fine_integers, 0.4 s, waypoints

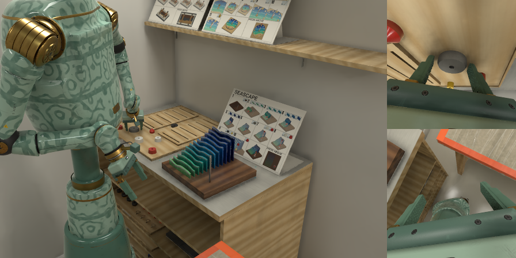R 249 -142 1034, 49 -1 -87, -1 -100 0, 110. L 2 587 906, -14 43 -89, -95 -31 -1, 67. Base. Camera 578 -1115 1707, -13 90 -41, 99 15 1
24865,-14178,103403,30311,-109,7989,11000,233,58667,90593,-22772,16509,5390,6713,0,0,0

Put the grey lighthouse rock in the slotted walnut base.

24870,-14177,103402,30306,-107,7985,11000,243,58687,90551,-22774,16500,5391,4485,9,-8,1
